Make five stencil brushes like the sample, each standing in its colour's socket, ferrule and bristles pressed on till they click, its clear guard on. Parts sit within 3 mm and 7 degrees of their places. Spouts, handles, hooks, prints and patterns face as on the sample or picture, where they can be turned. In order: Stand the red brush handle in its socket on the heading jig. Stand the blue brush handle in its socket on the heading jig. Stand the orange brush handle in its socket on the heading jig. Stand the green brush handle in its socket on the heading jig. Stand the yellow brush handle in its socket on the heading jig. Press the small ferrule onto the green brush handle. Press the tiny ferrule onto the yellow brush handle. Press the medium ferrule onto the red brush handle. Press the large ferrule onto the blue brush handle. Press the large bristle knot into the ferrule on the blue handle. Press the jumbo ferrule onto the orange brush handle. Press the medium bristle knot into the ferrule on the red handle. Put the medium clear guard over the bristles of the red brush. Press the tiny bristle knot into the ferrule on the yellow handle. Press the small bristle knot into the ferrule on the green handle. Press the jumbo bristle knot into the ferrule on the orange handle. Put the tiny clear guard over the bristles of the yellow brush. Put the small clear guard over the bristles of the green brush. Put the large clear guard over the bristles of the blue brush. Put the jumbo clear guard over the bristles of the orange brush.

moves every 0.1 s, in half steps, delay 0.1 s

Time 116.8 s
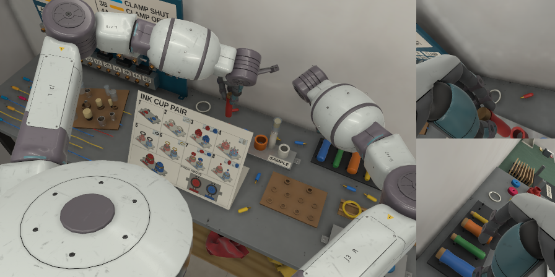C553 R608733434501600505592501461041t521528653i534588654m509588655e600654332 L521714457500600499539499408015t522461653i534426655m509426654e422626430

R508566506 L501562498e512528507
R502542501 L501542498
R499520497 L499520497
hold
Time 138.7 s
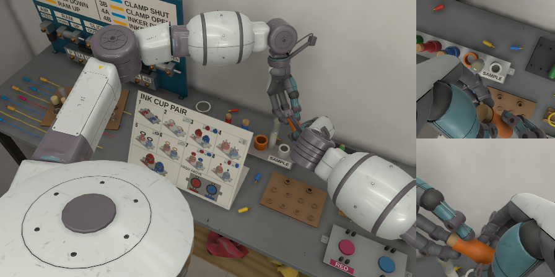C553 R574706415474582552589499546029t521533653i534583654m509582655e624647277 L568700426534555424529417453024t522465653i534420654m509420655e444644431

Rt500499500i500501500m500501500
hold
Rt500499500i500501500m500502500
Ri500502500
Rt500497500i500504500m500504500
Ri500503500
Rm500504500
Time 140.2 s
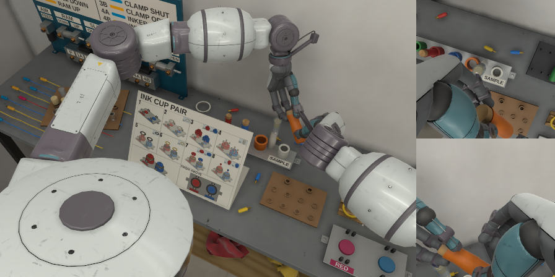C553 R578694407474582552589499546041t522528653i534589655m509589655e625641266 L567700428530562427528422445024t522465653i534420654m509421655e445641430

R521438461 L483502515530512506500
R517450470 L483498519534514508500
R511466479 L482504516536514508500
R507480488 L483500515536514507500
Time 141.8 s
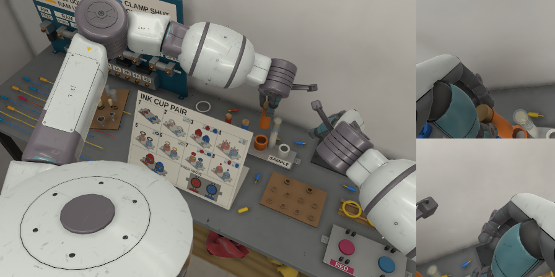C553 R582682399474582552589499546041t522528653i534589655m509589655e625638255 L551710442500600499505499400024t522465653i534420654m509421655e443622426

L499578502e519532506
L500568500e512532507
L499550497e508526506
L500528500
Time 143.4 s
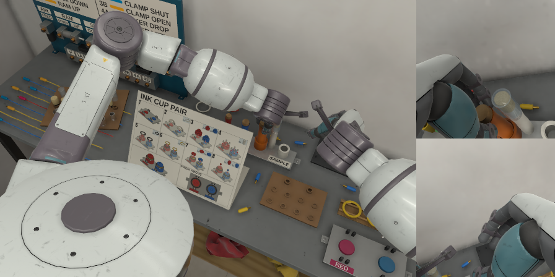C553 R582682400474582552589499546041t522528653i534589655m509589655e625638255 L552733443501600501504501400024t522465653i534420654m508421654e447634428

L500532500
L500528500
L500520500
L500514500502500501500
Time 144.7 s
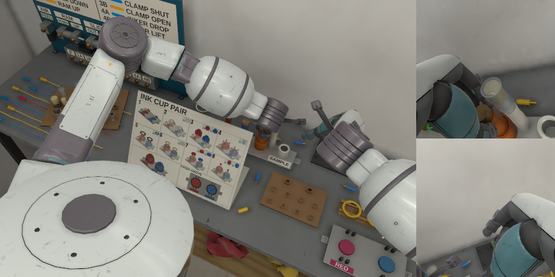C553 R582682399474582552589499546074t521494654i526622655m507555608e625638255 L552738443501600502504502400024t522465653i534420654m508421654e449637429

Ri495511496m501498478
Ri497505498m501500490
Rm500500495
Rm500500498
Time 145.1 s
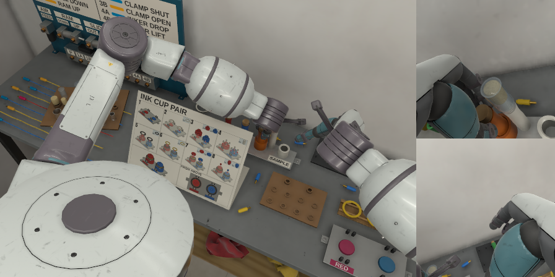C553 R582682399474582552589499546086t522486652i522630653m508555594e625638255 L552738443501600502504502400024t522465653i534420654m508421654e449637429

Rt499509502i499489502 Lt500491498i499505499m500505499
Rt499513502i499486502 Lt501500500i500501500m500501500
Rt500514501i500485501 Lt500501500i500499500m500499500
Rt500512500i500489500
Rt500510500i500490500 Lt500500499i500499500m500499500
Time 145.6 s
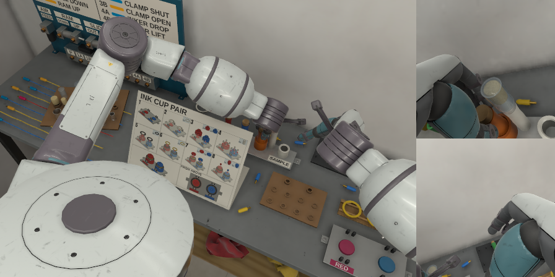C553 R582682399474582552589499546063t521501653i521613655m508555593e625638255 L552739443500600502504502400028t522467653i534419655m509420655e449637429

Rt500509500i500490496 Li500499500m500499500
Rt500509496i501489490 Lt500503500i500496500m500496500
Rt501510489i502490485 Lt500504501i500496500m500496500
Rt502510484i503491485 Lt500503501
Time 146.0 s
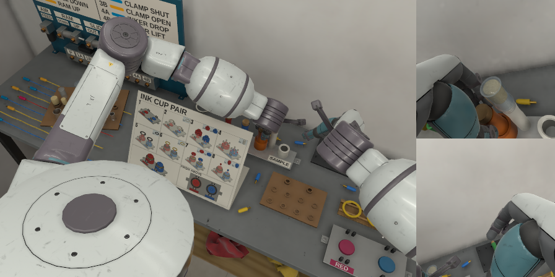C553 R582682400474582552589499546043t521513651i522598647m508555593e625638255 L552739443500600502504502400032t522469653i534416655m509417655e449637429

Rt502507487i502492491 Lt500501500i500499500m500498500
Rt501506490i501491496
Rt501506495i501497499
Ri500496500
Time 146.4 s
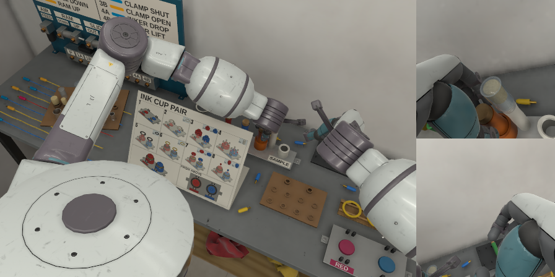C553 R582682400474582552589499546027t524524635i525587635m508555593e625638255 L552739443500600502504502400036t522470653i534414655m509414655e449637429

Ri500498500
hold
Rt500503500
Rt500501500i500499500
Rt500503499i501497499m500500498
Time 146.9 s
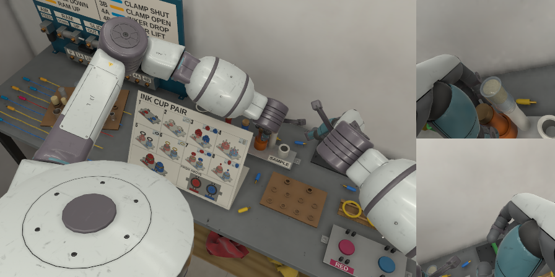C553 R582682400474582552589499546019t525530633i526583635m508555592e625638255 L552739443500600502504502400036t522470653i534414655m509414655e449637429

Rt500502500i500500501m500499500
Ri500499500
Rt500501500i500502500m500500501 L500492500
Ri500501500 L500476500
L500454500e491472496
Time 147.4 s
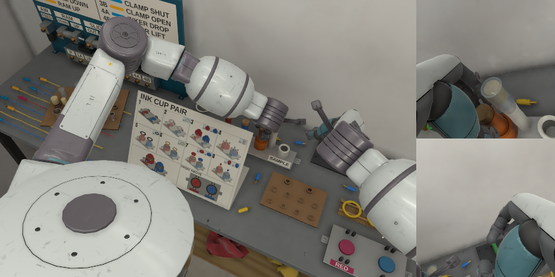C553 R582682400474582552589499546018t525531633i526584635m508554593e625638255 L552737443500600502504502400036t522470653i534414655m509414655e449636428

L500434500e488456493
L501420498498500499500
L501418498496498498500
L501432498492496499500
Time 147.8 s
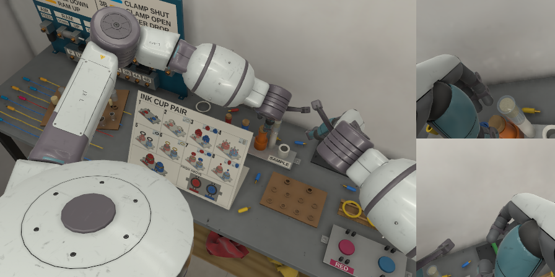C553 R582682399474582552589499546018t525531633i526585635m508554593e625638255 L552722443501600501505501400036t522470653i534414655m509414655e445628427

L503446497484494497500e486478496
R503504503498502499500 L506460496476490496500
R510512506496506500500 L509466495470488494500
R520520515491512501500 L511468494468486493500
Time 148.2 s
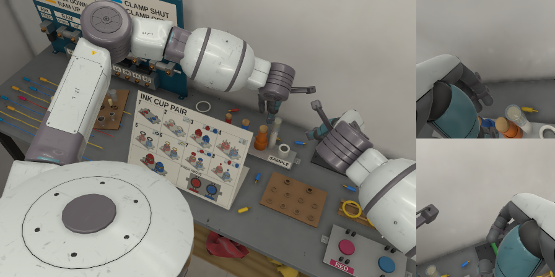C553 R583684400475583551590500543018t525531633i526585635m508554593e625638257 L554711441505598483512482402036t522470653i534414655m509414655e442626427

R527534522487518499500 L509472493466486492500
R535544530485524500500 L509472493466484492500
R542552535481528499500 L507474494466484492500
R547554537479530498500e490490580 L509472493466486492500
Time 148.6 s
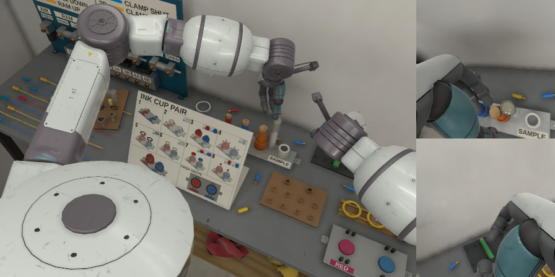C553 R590692405482587545596504529018t525531633i526585635m508554593e624637268 L556706438513592464521462410036t522470653i534414655m509414655e440629429

R548556535479532498500e485488583 L509472493466486492500
R548556535479532498500 L510472491466486492500
R548560535479532498500 L506476490464484492500
R549554538479530498500 L509468493465484490500
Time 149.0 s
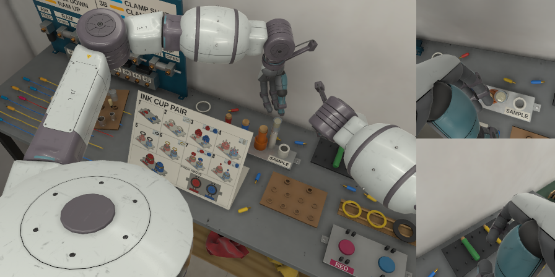C553 R600704412492593535600506507018t525531633i526585635m508554593e621637285 L558699435523580445527440424036t522471653i534414655m509414655e439633430

R549556538478530500500 L508474492466486492500e496516505
R548556540478532500500 L508476490468486493500
R549558538479532498500 L508478490472488495500
R549556538480530496500e464518591 L505482493476490494500
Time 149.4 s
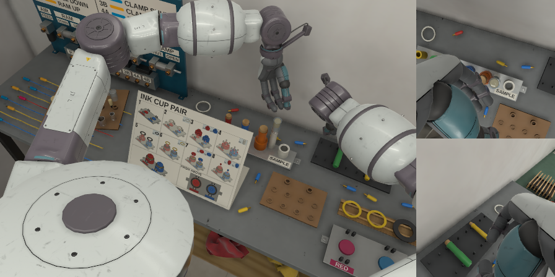C553 R611716419498598521598506483018t525531633i526585635m508554593e616640303 L561693433533565431530424443036t522471653i534414655m509414655e438637431

R549556538479530498500e459522591 L504490495483494495500
R545562536481528499500e457528586 L501492498491496496500
R543574531484526497500e459546582
R533582525488520497500e464548565
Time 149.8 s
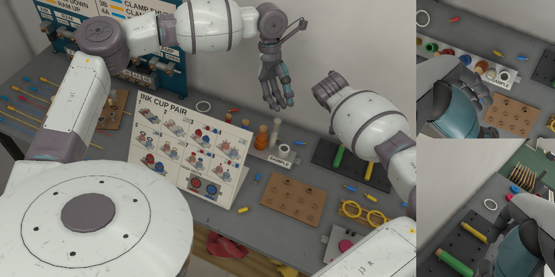C553 R620730426501600507593502463018t525531633i526585635m508554593e607646321 L561691432537558428530419450036t522471653i534414655m509414655e437638431

R520584515492512499500e474552546 L501504498
R511566509e485538524
R504550500
R501530498501500498500
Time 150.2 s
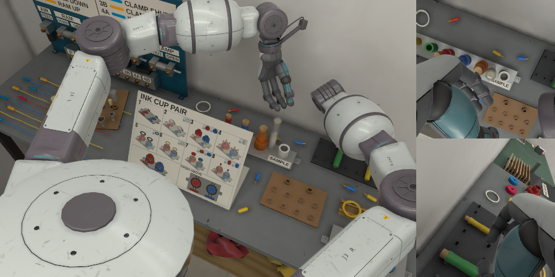C553 R623745428502600503591500458018t525531633i526585635m508554593e603655328 L561691432537558428530419450036t522471653i534414655m509414655e437638431

hold
hold
hold
R500500500
R500502500
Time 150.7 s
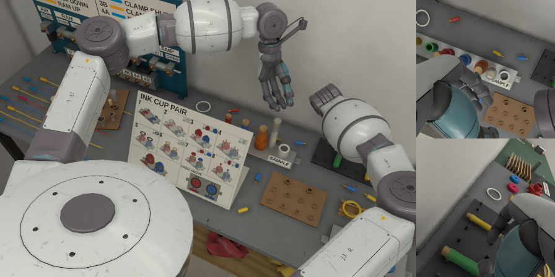C553 R623746428502600503591499458018t525531633i526585635m508554593e603656328 L561691432537558428530419450036t522471653i534414655m509414655e437638431

R500512500503500499500
R499528502
R501548503503502499500
R500560504503502497500
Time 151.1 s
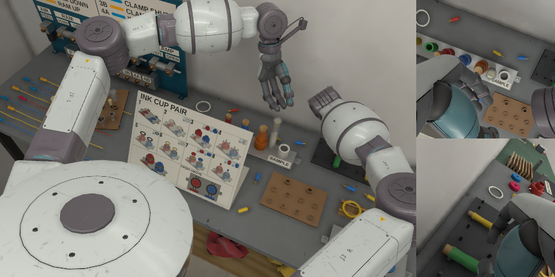C553 R623753428503600505590499457018t525531633i526585635m508554593e603659328 L561691432537558428530419450036t522471653i534414655m509414655e437638431

R499562502503502497500
R499554502
R500544500
R500532500
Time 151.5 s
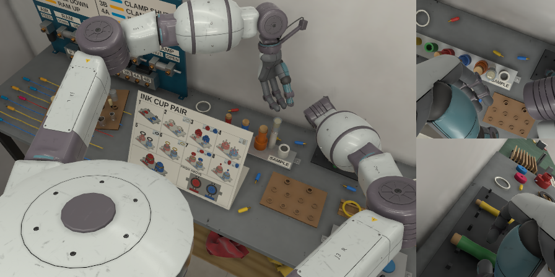C553 R623763429504600506590499457018t525531633i526585635m508554593e601665330 L561691432537558428530419450036t522471653i534414655m509414655e437638431

R498518499
hold
hold
hold
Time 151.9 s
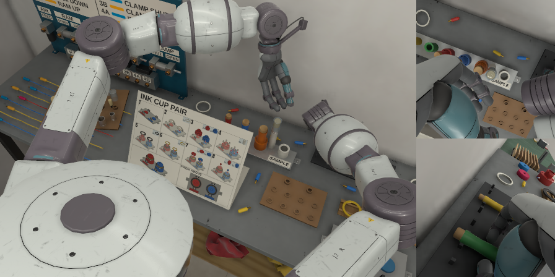C553 R623765428504600506590499457018t525531633i526584635m508554593e601667330 L561691432537558428530419450036t522470653i534414655m509414655e437638431

Rt500501500i500498500 Lt499499500i500502500m500502500
Rt499505500i500495500 Lt499495500i500505500m500504500
Li500504500
Rt500504500i501495500 Lt500497500i500501500
Ri500495500 Lt500501500i500501500
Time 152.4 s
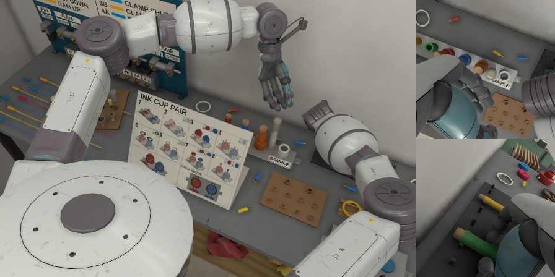C553 R623765428504600506590499457011t524536633i526579635m508554593e601667330 L561691432537558428530419450028t521466653i534418655m509418655e437638431

Ri500495500 Lt501500500m500501500
Rt500502500i501495500 Lt501496499i499503499m500503499
Rt500498500i500499500 Lt501500500i500501500m500501500
Rt500501499i500499499m500500499 Lt500500501i500499500m501499500
Rt500503498i500497498m500499496
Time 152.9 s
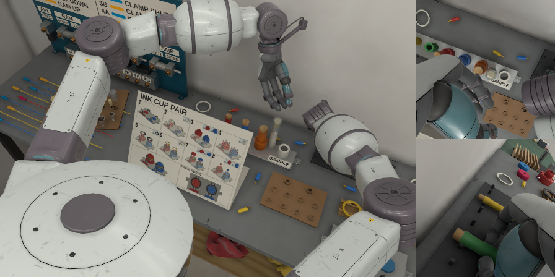C553 R623765428504600506590499457008t524537633i527575635m508554592e601667330 L561691432537558428530419450027t522466653i534419654m509419654e437638431

Rt501505498i501496497 Lm500499500
R500494500i501496498m500500496
R500488500t500505499i501495498m500500496
R500476500m500500496
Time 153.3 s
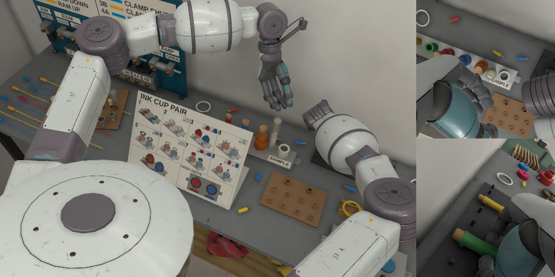C553 R623764428504600506590499457006t525538632i527575634m508554587e601666330 L561691432537558428530419450027t522466654i534418654m509418654e437638431

R500464500m500500496
R498442499i501495499m500500496
R493424497502498501500m500500496 L499498502
R479412493506490500500 L494492508
